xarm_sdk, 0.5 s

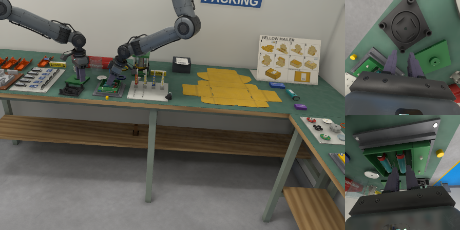R 145 4 858, 10 44 -89, -99 0 -11, 21. L 136 155 870, 0 0 -100, 78 63 0, 30. Base. Camera -1240 -282 1501, 86 -5 -51, 0 -100 9
right.set_servo_cartesian([144.7, 3.5, 857.7, -172.8, 25.9, -86.7])
right.set_gripper_position(189)
left.set_servo_cartesian([136.4, 155.3, 869.6, -180.0, -0.1, 128.8])
left.set_gripper_position(268)
base.move(0.0, 0.0, 0.0)

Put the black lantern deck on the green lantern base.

right.set_servo_cartesian([144.7, 3.7, 858.9, -172.8, 25.8, -86.7])
right.set_gripper_position(0)
left.set_servo_cartesian([136.4, 155.4, 869.4, -180.0, -0.1, 128.8])
